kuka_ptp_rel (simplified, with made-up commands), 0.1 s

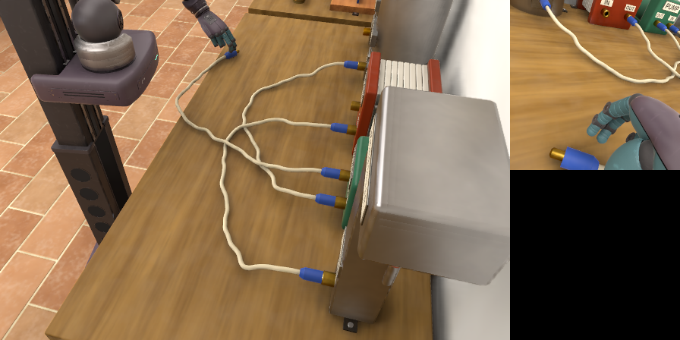R joints -100 64 -30 88 -20 51 151, 300 440 49, 30 14 -94, 65 -76 9, 44, tips 14 17 124, 23 77 125, 6 76 125, -10 40 66, -22 40 59. Torso joints 866. Base. Camera 544 -916 803, -7 70 -71, 99 10 0

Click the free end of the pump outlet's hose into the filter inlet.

PTP_REL {A1 -0.24, A2 0.31, A3 -0.18, A4 0.83, A5 -0.76, A6 -1.91, A7 -0.18}
GRIP(36.1)
SET_thumb({thumb_x 0.0, thumb_y 3.0, thumb_z 0.0})
SET_index({index_x 0.0, index_y 1.0, index_z 0.0})
